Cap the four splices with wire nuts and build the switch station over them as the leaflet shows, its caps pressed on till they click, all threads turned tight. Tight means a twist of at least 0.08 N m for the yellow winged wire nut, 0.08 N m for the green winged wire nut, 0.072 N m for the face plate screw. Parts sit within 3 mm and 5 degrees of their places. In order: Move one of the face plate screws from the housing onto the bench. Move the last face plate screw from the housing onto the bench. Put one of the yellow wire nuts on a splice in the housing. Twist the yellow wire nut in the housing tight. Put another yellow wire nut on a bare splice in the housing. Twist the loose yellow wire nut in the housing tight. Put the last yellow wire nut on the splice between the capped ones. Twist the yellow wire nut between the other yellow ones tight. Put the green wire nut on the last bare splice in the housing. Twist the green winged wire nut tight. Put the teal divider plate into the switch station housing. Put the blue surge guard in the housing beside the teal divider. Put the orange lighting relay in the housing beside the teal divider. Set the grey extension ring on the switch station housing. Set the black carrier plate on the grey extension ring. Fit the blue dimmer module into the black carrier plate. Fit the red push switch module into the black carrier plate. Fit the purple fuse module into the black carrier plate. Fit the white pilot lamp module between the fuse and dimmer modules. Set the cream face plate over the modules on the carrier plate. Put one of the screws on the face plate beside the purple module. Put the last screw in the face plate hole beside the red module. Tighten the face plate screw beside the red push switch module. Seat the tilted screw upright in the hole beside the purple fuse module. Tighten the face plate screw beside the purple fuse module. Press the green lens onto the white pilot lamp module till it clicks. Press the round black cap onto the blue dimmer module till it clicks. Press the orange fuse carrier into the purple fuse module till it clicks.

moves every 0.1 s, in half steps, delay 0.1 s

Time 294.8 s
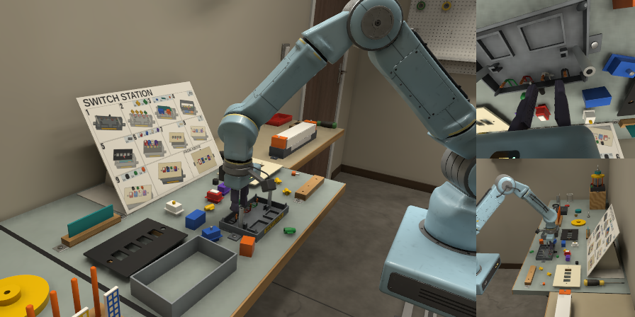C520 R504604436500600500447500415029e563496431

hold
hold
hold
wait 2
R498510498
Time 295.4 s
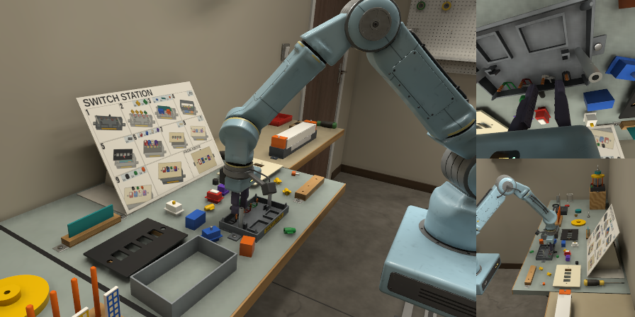C520 R505605437499600500447500415029e563496432

R498520498
R498522498500498498500
R500520498
hold
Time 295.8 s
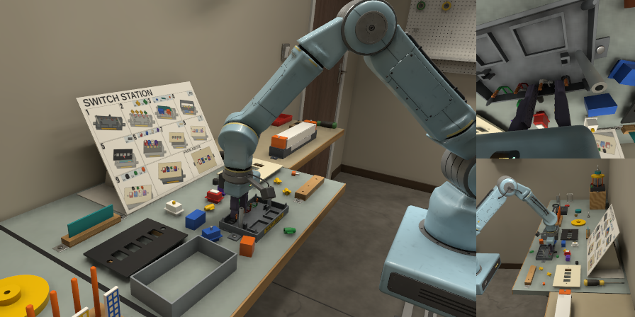C520 R504609436500600500448500414029e560499431

R500504500
hold
hold
hold
R500500502500502502500
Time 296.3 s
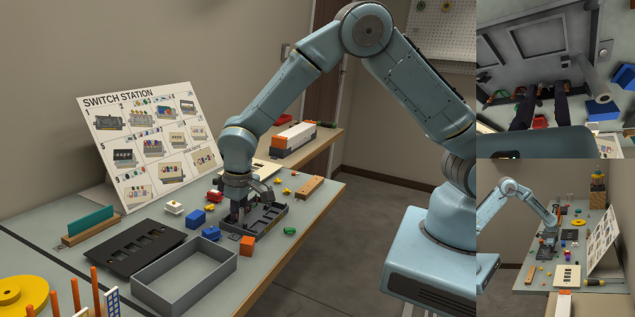C520 R504610436500600500448500414029e560499431

R502500504498502502490
hold
R502500500500500500500
R500500498
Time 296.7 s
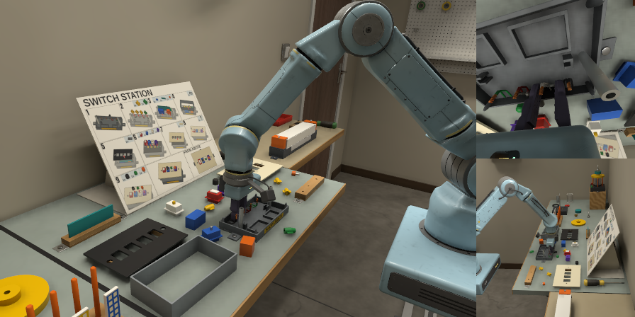C520 R505610437499600499447499415022e560499432

R500500498500500500493
hold
hold
R500496500
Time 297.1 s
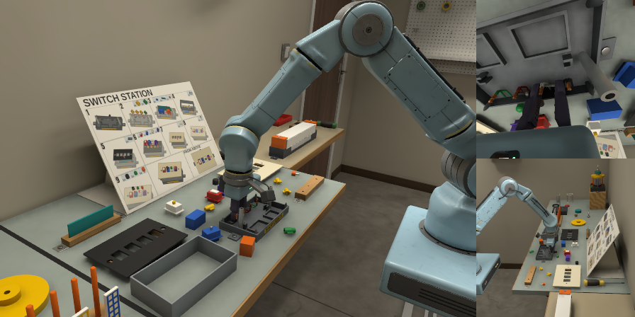C520 R504610437499600500447499415021e560499432

R502490500
R502482500
R500480498
R500480498
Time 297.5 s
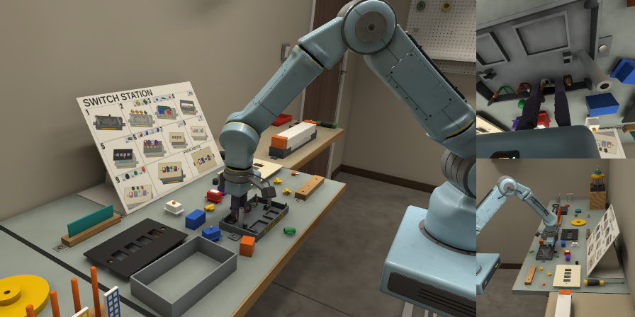C520 R505607437499600500447499415021e562497432

R500480500
R502478500
R502478502
R510480521500506500500
